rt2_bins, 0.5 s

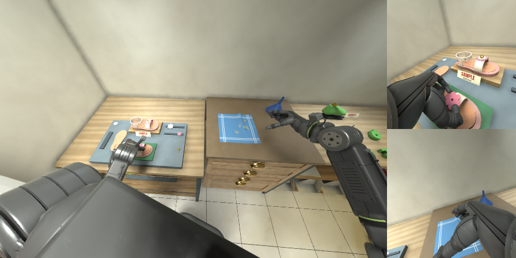R 579 -106 281, 3 84 -55, 100 -6 -5, 81, tips 13 -10 103, 18 89 104, 3 90 105, -11 90 102, -24 88 86. L 332 435 84, 44 -7 -89, -17 -99 0, 17, tips 14 -19 91, 14 -58 92, 5 -38 54, -8 -35 48, -18 -34 44. Base. Camera 122 31 666, 57 26 -78, 41 -91 0

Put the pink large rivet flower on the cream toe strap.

0 128 128 128 128 128 128 0 128 128 128 128 128 128 128 128 128 128 128 128 128 128 128 128 127 121 128 126 127 250 128 128 128 128 128 128 128 129 129 128 128 128 128 128 128 128 128 128
